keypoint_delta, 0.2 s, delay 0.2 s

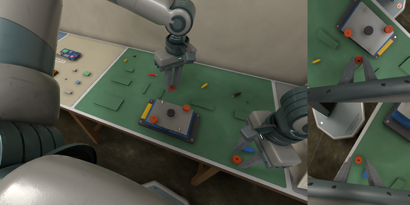R 277 467 145, 0 100 0, -1 0 100, 43. L 69 415 400, 0 100 1, -90 1 -43, 24. Base. Camera 512, 0 79 61, 100 0 0

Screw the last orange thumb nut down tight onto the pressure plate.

L466517469514500488484500511 B500500500
